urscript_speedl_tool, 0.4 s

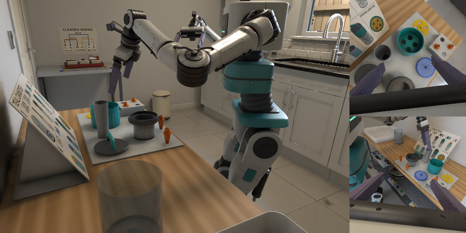R 63 94 1362, -26 48 -83, -95 4 32, 128. L -217 207 954, -33 88 33, 24 -26 94, 128. Camera 429, 0 34 94, 100 -1 0

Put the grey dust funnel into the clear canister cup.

speedl(in_tool([0.000, 0.000, 0.000, 0.00, 0.00, 0.00]), a=5) # right
rq_move(0) # right
speedl(in_tool([0.045, -0.092, 0.022, 0.51, -0.03, -0.20]), a=5) # left
rq_move(0) # left
